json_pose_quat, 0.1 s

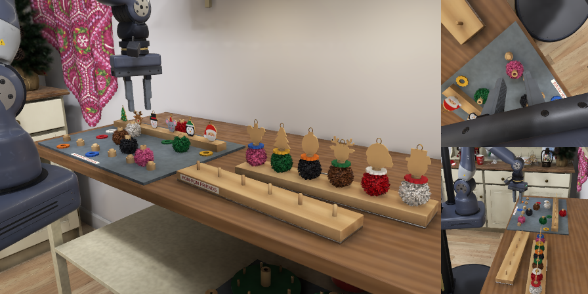R 377 -94 173, -1 0 -100, -80 61 1, 30. Base. Camera -386 -686 348, 86 42 -29, 43 -90 -3
{"arm": {"position": [0.377, -0.094, 0.173], "rotation": [0.002, 0.444, -0.896, -0.002], "gripper": 0.030}, "base": [0.000, 0.000, 0.000]}

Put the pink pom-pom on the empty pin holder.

{"arm": {"position": [0.388, -0.083, 0.152], "rotation": [0.003, 0.510, -0.860, -0.002]}}
